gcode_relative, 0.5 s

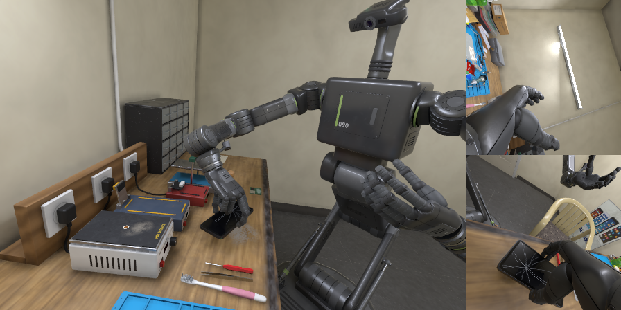R 531 -91 69, 0 0 -100, -29 96 0, 71, tips 15 3 124, 24 89 125, 6 89 125, -10 43 56, -22 42 51. L 418 220 300, 0 -82 58, -100 0 0, 87, tips 15 3 125, 21 -98 125, 4 -99 125, -12 -100 122, -27 -98 105. Camera 905 341 431, -62 -72 -31, -78 62 9

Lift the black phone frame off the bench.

T1 G91 G1 X-3.2 Y3.2 Z63.4 A-0.2 B-0.1 C-16.8 S55.7
T2 G91 G1 X0.0 Y0.0 Z0.0 A0.0 B0.0 C0.0 S89.5
